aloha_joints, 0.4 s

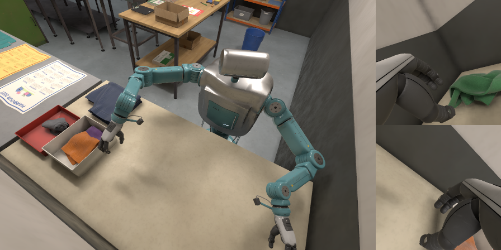R joints 111 44 -80 77 63 -72 42, 718 -305 958, 9 -1 -100, 99 -13 9, 56, tips 15 11 124, 21 82 125, 4 82 125. L joints 62 62 -42 100 7 -67 85, 681 481 895, 56 18 -81, -57 -63 -53, 44, tips 15 -18 124, 21 -76 125, 4 -77 125. Torso joints 155. Base. Camera 917 165 1684, -55 -28 -79, -54 84 7
[1.077, 1.079, -0.737, 1.745, 0.127, -1.175, 1.491, 0.46, 0.015, -0.018, 0.124, 0.021, -0.076, 0.125, 0.004, -0.077, 0.125, 1.940, 0.768, -1.397, 1.346, 1.100, -1.251, 0.738, 0.58, 0.015, 0.011, 0.124, 0.021, 0.082, 0.125, 0.004, 0.082, 0.125, 0.155, 0.000, 0.000, 0.000]

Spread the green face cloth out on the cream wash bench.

[1.048, 1.025, -0.658, 1.690, 0.125, -1.249, 1.676, 0.46, 0.015, -0.018, 0.124, 0.021, -0.076, 0.125, 0.004, -0.077, 0.125, 1.940, 0.768, -1.397, 1.345, 1.100, -1.251, 0.738, 0.58, 0.015, 0.012, 0.124, 0.021, 0.082, 0.125, 0.004, 0.083, 0.125, 0.155, 0.000, 0.000, 0.000]
